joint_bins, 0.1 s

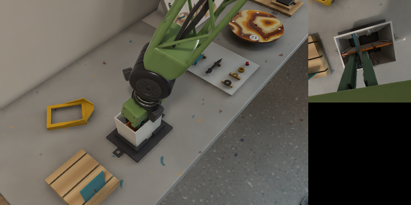R joints -9 22 133 -16 10 24, 656 79 75, 26 -1 -97, -1 -100 1, 14. Torso joints 565. Camera 299 427 743, 42 -49 -76, -75 -66 0

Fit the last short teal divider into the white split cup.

128 126 127 131 130 125 34 128
